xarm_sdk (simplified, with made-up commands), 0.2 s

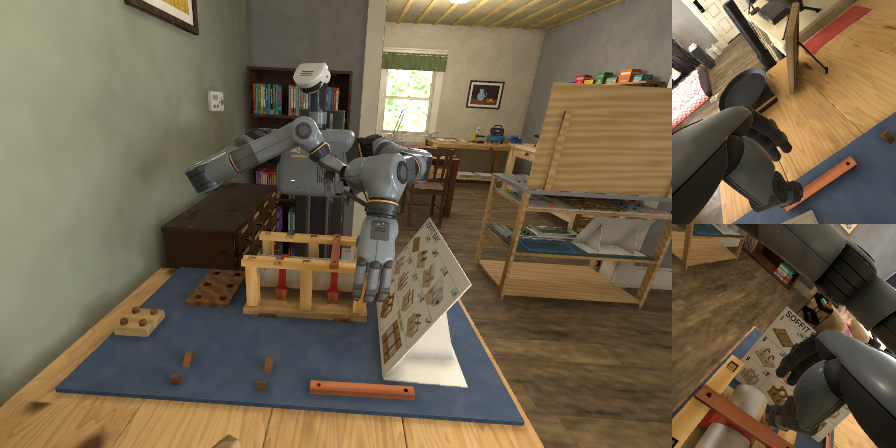R 382 114 1057, 0 2 -100, -6 100 2, 37, tips 16 20 124, 26 73 125, 6 73 125, -15 73 121. L 766 186 993, -17 -7 -98, -98 0 17, 38, tips 17 -20 124, 26 -74 125, 6 -74 125, -15 -74 121. Base. Camera 1332 159 1322, -94 -5 -34, -7 100 5
right.set_servo_cartesian([382.4, 113.5, 1057.0, 179.1, 0.2, -176.6])
right.set_gripper_position(323)
right.move_thumb(16.4, 20.2, 123.7)
right.move_index(25.9, 73.0, 125.0)
right.move_middle(5.6, 73.4, 124.9)
right.move_ring(-14.9, 73.1, 121.2)
left.set_servo_cartesian([765.6, 185.5, 993.5, 170.0, -4.0, -89.3])
left.set_gripper_position(335)
left.move_thumb(17.0, -19.7, 123.8)
left.move_index(26.0, -74.1, 124.9)
left.move_middle(5.6, -73.9, 125.1)
left.move_ring(-15.0, -74.2, 121.2)
base.move(0.0, 0.0, 0.0)

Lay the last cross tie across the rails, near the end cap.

right.set_servo_cartesian([382.2, 113.7, 1057.1, 179.1, 0.1, -176.6])
right.set_gripper_position(322)
right.move_thumb(17.1, 19.6, 124.1)
right.move_index(26.2, 73.3, 125.0)
right.move_middle(5.6, 73.4, 124.8)
right.move_ring(-15.2, 73.6, 121.2)
left.set_servo_cartesian([768.9, 196.5, 938.6, 173.0, -3.1, -88.7])
left.set_gripper_position(331)
left.move_thumb(16.5, -19.1, 123.7)
left.move_index(25.8, -73.5, 124.9)
left.move_ring(-15.4, -74.0, 121.2)
base.move(0.1, 0.0, 0.0)
